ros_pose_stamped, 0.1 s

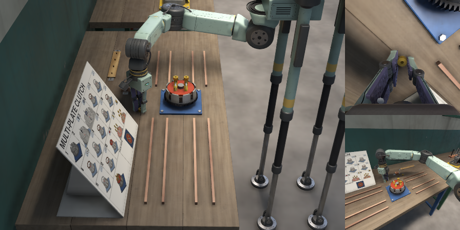R 694 297 22, 0 0 -100, -71 71 0, 17. Base. Camera 535 1714 1052, 2 -80 -60, -100 -2 -1
pose: {position: {x: 0.6936, y: 0.2969, z: 0.0219}, orientation: {x: -0.383, y: 0.924, z: -0.001, w: 0.000}}
gripper: {position: 0.0166}
base: {forward: 0.0000, left: 0.0000, turn_left: 0.000}

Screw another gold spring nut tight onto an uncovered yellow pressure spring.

pose: {position: {x: 0.6936, y: 0.2969, z: 0.0250}, orientation: {x: -0.383, y: 0.924, z: -0.001, w: 0.000}}
gripper: {position: 0.0092}
base: {forward: -0.0001, left: 0.0000, turn_left: 0.000}
